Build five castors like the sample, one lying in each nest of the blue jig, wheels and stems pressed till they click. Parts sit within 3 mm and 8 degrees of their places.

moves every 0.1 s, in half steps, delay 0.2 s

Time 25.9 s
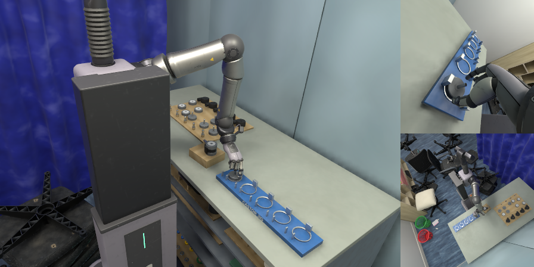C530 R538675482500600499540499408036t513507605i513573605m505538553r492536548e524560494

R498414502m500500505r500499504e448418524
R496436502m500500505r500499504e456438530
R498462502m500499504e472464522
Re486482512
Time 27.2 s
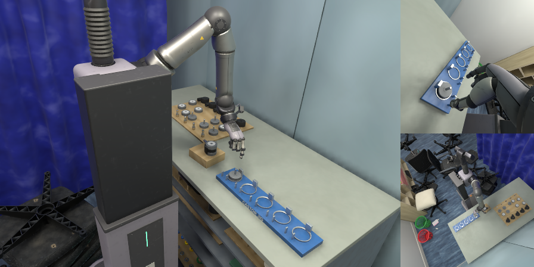C530 R538656489500600499545499411042t513502604i513577605m505536562r492534555e511541501

hold
hold
hold
hold
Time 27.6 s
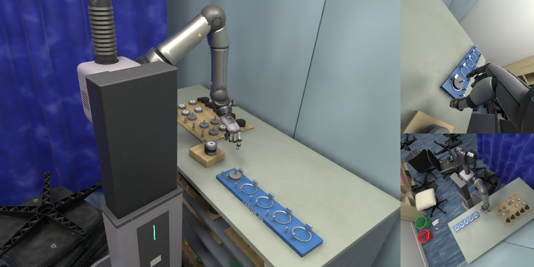C530 R536656502500600499552499415042t513502604i513577605m505536562r492534555e508541510

hold
hold
hold
hold
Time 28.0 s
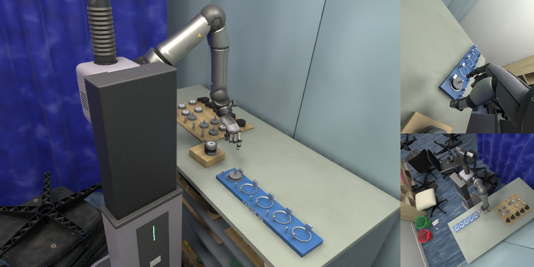C530 R536656501500600499552499415042t513502604i513577605m505536562r492534555e508541510

R494496518e494498518
R490494542e488498532
R484490576500494500500e488498536
R478488604500490500500e492502532
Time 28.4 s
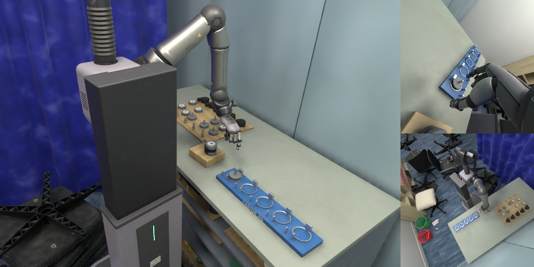C530 R536656502500600499552499415042t513502604i513577605m505536562r492534555e508541511

R474494622500486500500e500512530
R472504632500484500500e506526536
R471512636502482500500e518540534
R471516638502482500500
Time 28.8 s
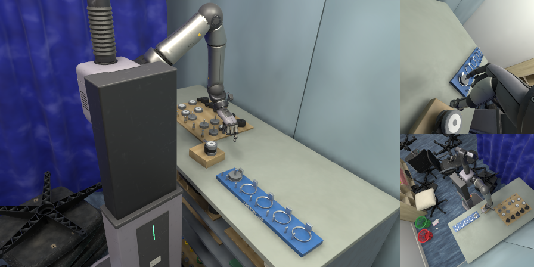C530 R533655516501600499556499417042t513502604i513577605m505536562r492534555e507541516

R471520638502482500500
R473524636502482500500
R473530636502482500500
R472536634502482500500e504576562
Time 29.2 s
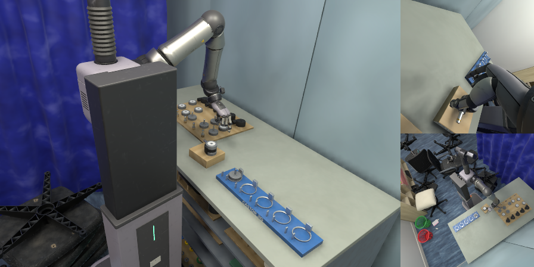C530 R529657538501600499564499423042t513502604i513577605m505536562r492534555e509548522

R472544626502484500500e500584564
R474552614502484500500e494586562
R482554582500488500500
R488550546500492500500
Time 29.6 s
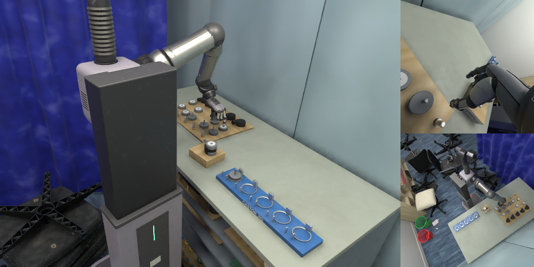C530 R524663560500600500571500430042t513502604i513577605m505536562r492534555e511560532

R494534520
R496518504502498500500
hold
hold
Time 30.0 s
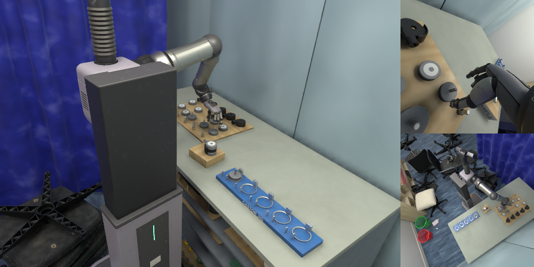C530 R522671571500600499575499434042t513502604i513577605m505536562r492534555e510571539

hold
hold
R498510502
R498522502
R498542502
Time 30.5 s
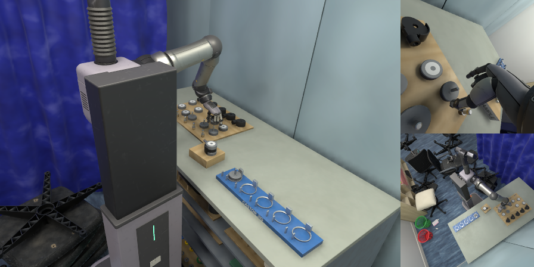C530 R522672571500600500575500434042t513502604i513577605m505536562r492534555e510571539

R498552502t500503500i500497500
R498550500t500505500i500496500
R498540500t500502500i500498500
R498524500t500506500i500495500
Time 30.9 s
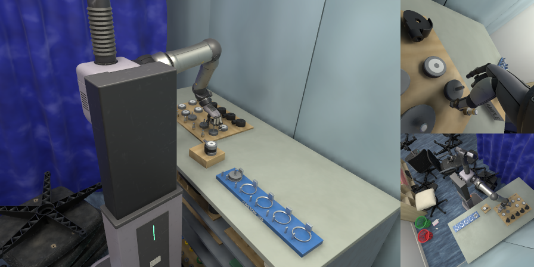C530 R522678571500600500575500434042t513502604i513576605m505536562r492534555e509576541

Rt500499500i500501500
Rt500499500i500501500
Rt500502500i500497500
R498498498t500504500i500496500
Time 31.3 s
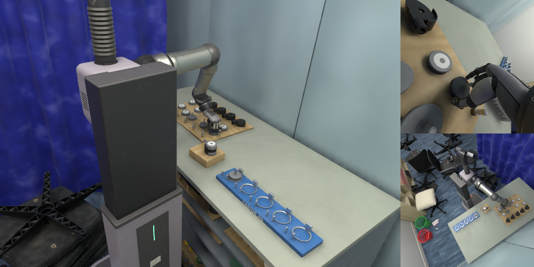C530 R522683572500600500575500434035t513507605i513572605m505536562r492534555e509580542

hold
Rt500504500i500496500
Rt500504500i500496500
Rt500499500i500500499
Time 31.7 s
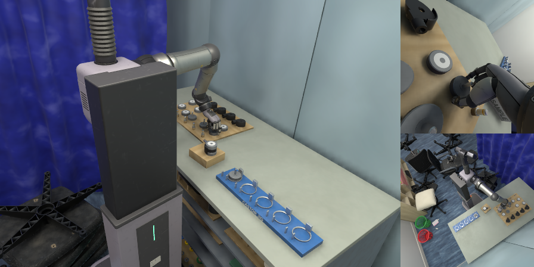C530 R522683571500600500575500434032t513508605i513570606m505536562r492534555e509580542

Rt500506500i500494500m500500499
Rt500513499i501488499m500500497r500500498
Rt501518498i502483498
Rm500500497r500500497
Rt501519497i502482497m500500497
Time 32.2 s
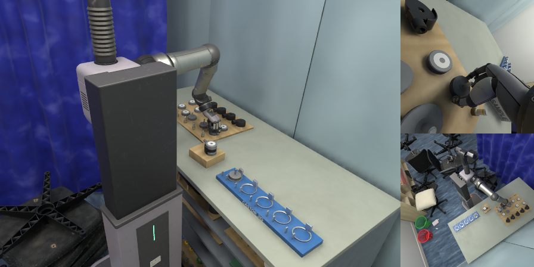C530 R522683571500600500575500434030t513510605i512568605m505536561r492534555e509580542

Rr500500498
Rm500500497r500500498
Rr500500498
hold
R498488500m500500498r500500498
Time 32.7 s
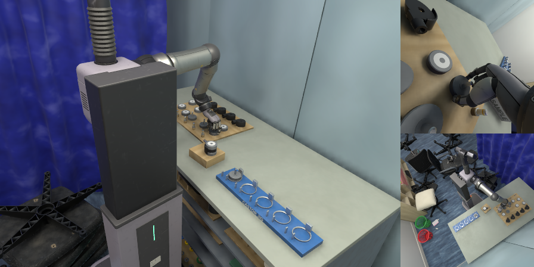C530 R522683571500600500575500434028t513511605i513567605m505536556r492534551e509580542

R498468500
R502436490
R506408472500502500500t502518497i501482497m500501498r500501498e508418468
R514396444500504500500
R520402412500506500500
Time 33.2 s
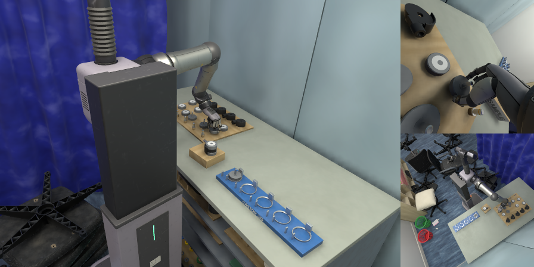C530 R522679571500600500575500434028t513511605i513567605m505536554r492534549e509577541

R526420388500506500500
R530438370500506500500r500501500e494404432
R531454362498506500500e490416436
R533466358498506500500e486428442
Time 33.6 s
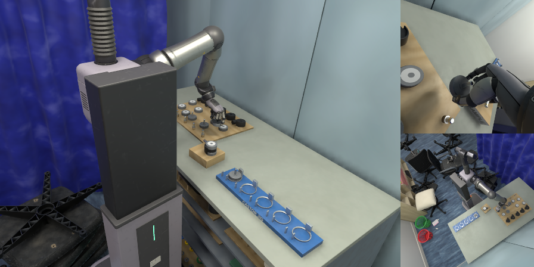C530 R525664560500600501573500432029t513511605i513567605m505537553r492535547e511559532

R531476356498508500500e486442448
R533486356e488454454
R533492354500508500500e490464462
R533496354500506500500e492474468
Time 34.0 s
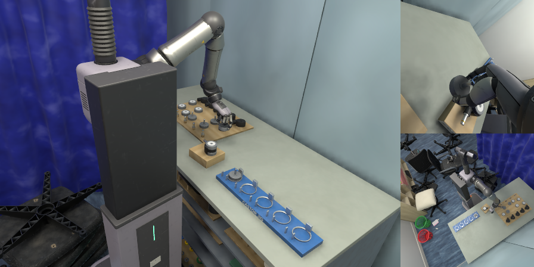C530 R531658537500600500571500430029t514511605i513567605m505537553r492536547e509547522

R533500354500506500500e496484476
R531504356498506500500e498498498
R533512356498508500500e510512498
R533522358
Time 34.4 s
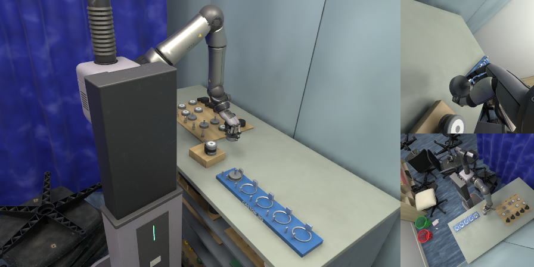C530 R537657514500600501569500427029t514511605i513567605m505537553r492536547e507541516

R533528358500506500500
R531534358500506500500e544544450
R531536358500506498500e544550440
R529538364498506498500e542556440
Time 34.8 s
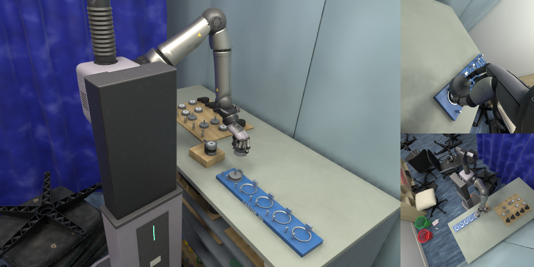C530 R544660491500600501566500425029t514511605i513567605m505537553r492536547e511544513

R524542386498506500500
R516546424
R506542460
Rt500518497
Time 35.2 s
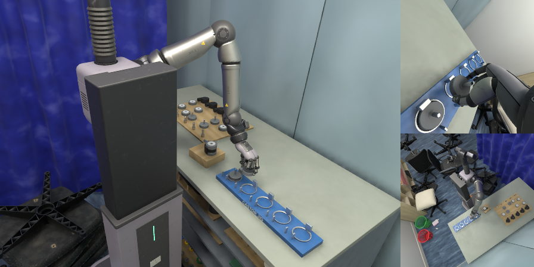C530 R549667469500600501563501423029t514511605i513567605m505537553r492536547e517552502

hold
hold
hold
R496504500
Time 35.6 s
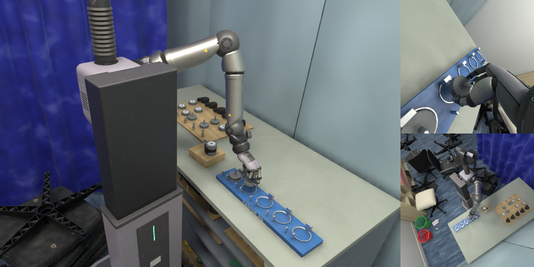C530 R550672464500600501563501422029t513511605i513567605m505537553r492536547e520558499

R494510502
R494520502
R494528502
R496534502
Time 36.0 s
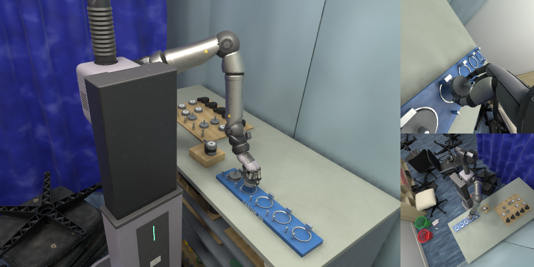C530 R550674464500600500563500422029t513511605i513567605m505537553r492536547e521559498

R498534502
R500528502
R498520502
hold
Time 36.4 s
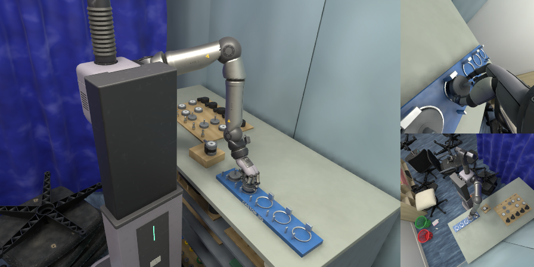C530 R550679464500600500563500422029t513511605i513567605m505537553r492536547e522563497

R498504500
R498500500
hold
hold
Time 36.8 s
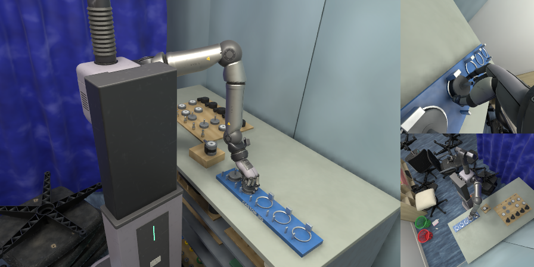C530 R550681464500600500563500422029t513511605i513567605m505537553r492536547e523566497

R498500500t500514498i501486498
Rt500505500i500495500
Rt500499500i500501500
R498494500t500498500i500502500
R496476500t500497500i500503500
R496454504t500499500i500501500
R492426518502504496500t500495500i500505500m500500501r500500501
